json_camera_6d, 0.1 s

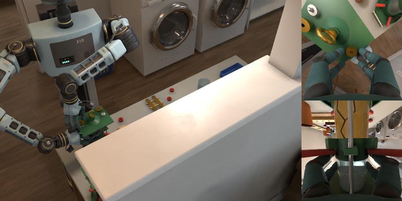R -258 133 1543, 81 -25 52, -56 -58 59, 68, tips 19 -42 131, 19 43 131, -19 38 131, -19 -38 131. L -318 92 1465, 2 70 71, -14 71 -69, 32, tips 18 24 131, 19 -24 131, -19 -24 131, -19 24 131. Base. Camera 1343, -2 -70 -71
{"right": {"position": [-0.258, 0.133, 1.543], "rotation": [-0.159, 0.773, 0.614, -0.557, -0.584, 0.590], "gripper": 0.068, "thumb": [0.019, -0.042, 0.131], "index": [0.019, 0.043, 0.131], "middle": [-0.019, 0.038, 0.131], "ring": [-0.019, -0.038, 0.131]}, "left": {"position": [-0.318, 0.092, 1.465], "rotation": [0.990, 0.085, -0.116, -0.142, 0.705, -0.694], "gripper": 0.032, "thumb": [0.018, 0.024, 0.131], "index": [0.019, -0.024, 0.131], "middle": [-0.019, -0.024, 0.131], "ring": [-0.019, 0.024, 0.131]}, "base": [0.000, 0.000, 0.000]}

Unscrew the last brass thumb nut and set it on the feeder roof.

{"right": {"position": [-0.258, 0.133, 1.543], "rotation": [-0.156, 0.772, 0.616, -0.558, -0.584, 0.590], "gripper": 0.053, "thumb": [0.018, -0.008, 0.125], "index": [0.022, -0.006, 0.113], "middle": [-0.016, -0.008, 0.113], "ring": [-0.016, 0.008, 0.114]}, "left": {"position": [-0.317, 0.088, 1.470], "rotation": [0.883, 0.320, -0.344, -0.469, 0.635, -0.614], "gripper": 0.021, "thumb": [0.018, 0.019, 0.131], "index": [0.019, -0.018, 0.131], "middle": [-0.019, -0.020, 0.131], "ring": [-0.019, 0.019, 0.131]}, "base": [0.000, 0.000, 0.000]}
